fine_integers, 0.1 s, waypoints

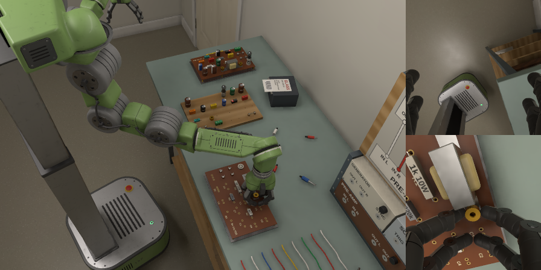R 387 -573 45, -5 -6 -100, 83 -56 0, 17, tips 18 -16 146, 18 16 146, -18 8 143, -18 -9 143. L 441 446 191, 0 0 -100, 80 -60 0, 126, tips 18 74 147, 18 -74 147, -18 -74 147, -18 74 147. Base. Camera -103 -962 1124, 36 52 -77, 82 -58 -1
38717,-57312,4549,27399,14613,-1121,1693,1821,-1647,14624,1842,1646,14613,-1842,763,14278,-1842,-883,14331,44079,44636,19084,-28029,-14121,-28,12610,1842,7400,14657,1842,-7407,14654,-1842,-7407,14654,-1842,7407,14654,0,0,0

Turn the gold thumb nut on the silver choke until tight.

39867,-57569,4583,20559,22962,-825,1548,1821,-1443,14626,1842,1508,14612,-1842,1322,14579,-1842,-1346,14632,44108,44714,19038,-28037,-14123,-21,12610,1842,7400,14657,1842,-7408,14653,-1842,-7408,14653,-1842,7407,14654,79,16,-4
